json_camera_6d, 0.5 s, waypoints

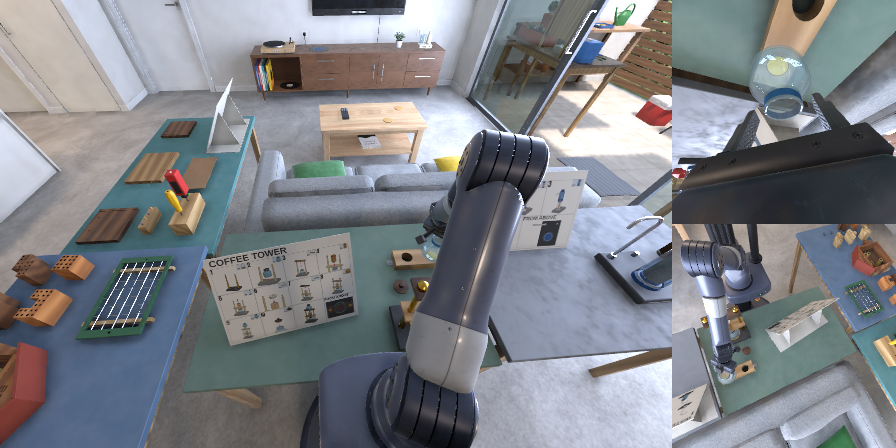R 371 51 887, 30 38 87, -71 -52 47, 78. Base. Camera 845, 0 -66 -75
{"arm": {"position": [0.371, 0.051, 0.887], "rotation": [-0.632, 0.767, -0.114, -0.714, -0.518, 0.471], "gripper": 0.078}, "base": [0.000, 0.000, 0.000]}

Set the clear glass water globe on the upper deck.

{"arm": {"position": [0.373, 0.057, 0.894], "rotation": [-0.632, 0.767, -0.113, -0.714, -0.519, 0.471], "gripper": 0.078}, "base": [0.000, 0.000, 0.000]}
